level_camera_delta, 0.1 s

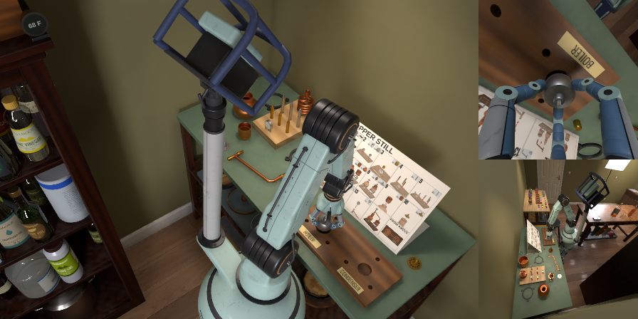R 305 1229 790, 0 100 -1, -71 0 70, 47, tips 0 -30 146, 27 16 146, -29 17 146. Base. Camera 2157, 0 75 66, 100 0 0

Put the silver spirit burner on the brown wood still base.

R501502500501500500485t500516495i481488492m519489492 B500500500
